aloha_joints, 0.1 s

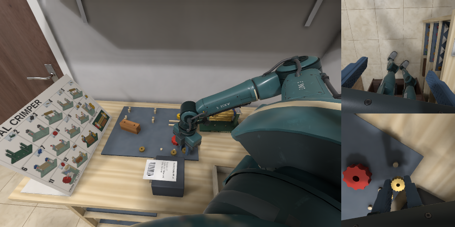R joints 82 77 -116 115 -107 60 136, 341 -362 45, 0 1 -100, -100 5 0, 23. L joints 103 76 -89 121 -80 100 -105, 360 329 298, 0 0 -100, 49 -87 0, 110. Torso joints 501. Base. Head -42 41. Camera 92 -56 587, 56 -51 -66, -67 -74 0
[1.805, 1.334, -1.548, 2.114, -1.394, 1.754, -1.835, 1.00, 1.429, 1.336, -2.020, 2.000, -1.871, 1.051, 2.373, 0.21, 0.501, 0.000, 0.000, 0.000, -0.733, 0.715]

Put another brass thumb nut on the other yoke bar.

[1.805, 1.334, -1.548, 2.114, -1.394, 1.754, -1.834, 1.00, 1.464, 1.405, -1.997, 1.998, -1.822, 1.091, 2.070, 0.00, 0.501, 0.000, 0.000, 0.000, -0.733, 0.715]
